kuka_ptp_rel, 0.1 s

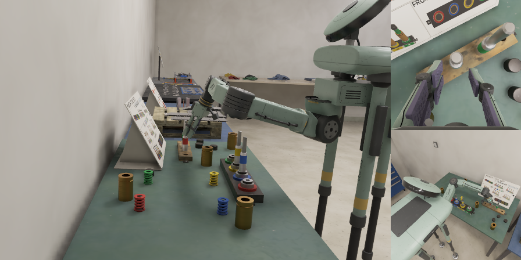R joints -21 104 83 110 -84 -79 -61, 687 -318 114, 36 -21 -91, -50 -87 0, 42. Torso joints 606. Base. Camera 806 1280 485, -9 -97 -22, -100 8 5

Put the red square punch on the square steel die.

PTP_REL {A1 0.59, A2 -1.19, A3 1.37, A4 -0.71, A5 1.53, A6 0.82, A7 0.11}
